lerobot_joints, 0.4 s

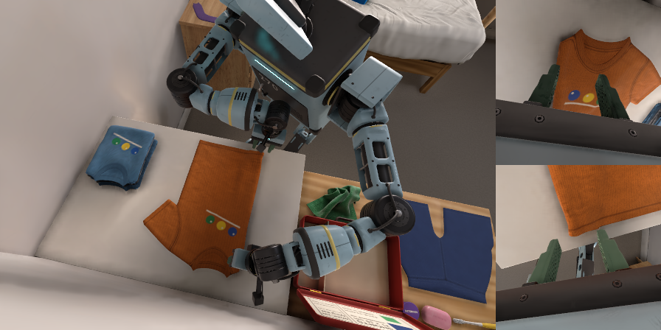R joints 107 -8 -93 114 82 -100 89, 256 79 102, 6 -12 -99, 54 -83 13, 50. L joints 107 53 -86 83 94 -68 61, 602 316 102, 20 -28 -94, 51 -78 34, 50. Torso joints 418. Base. Camera 655 353 915, -34 -28 -90, -71 70 5
{"right_j1.pos": 106.8, "right_j2.pos": -8.2, "right_j3.pos": -92.7, "right_j4.pos": 113.7, "right_j5.pos": 82.1, "right_j6.pos": -99.7, "right_j7.pos": 88.8, "right_grip.pos": 45, "left_j1.pos": 106.6, "left_j2.pos": 53.3, "left_j3.pos": -86.0, "left_j4.pos": 83.4, "left_j5.pos": 94.0, "left_j6.pos": -68.2, "left_j7.pos": 61.5, "left_grip.pos": 45, "t1.pos": 418.5, "forward.pos": 0.0, "left.pos": 0.0, "turn_left.pos": 0.0}

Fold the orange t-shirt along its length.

{"right_j1.pos": 106.8, "right_j2.pos": -8.1, "right_j3.pos": -92.6, "right_j4.pos": 113.8, "right_j5.pos": 82.0, "right_j6.pos": -99.7, "right_j7.pos": 88.8, "right_grip.pos": 45, "left_j1.pos": 106.6, "left_j2.pos": 53.2, "left_j3.pos": -86.0, "left_j4.pos": 83.3, "left_j5.pos": 94.0, "left_j6.pos": -68.2, "left_j7.pos": 61.4, "left_grip.pos": 45, "t1.pos": 418.5, "forward.pos": 41.3, "left.pos": -54.1, "turn_left.pos": 0.0}
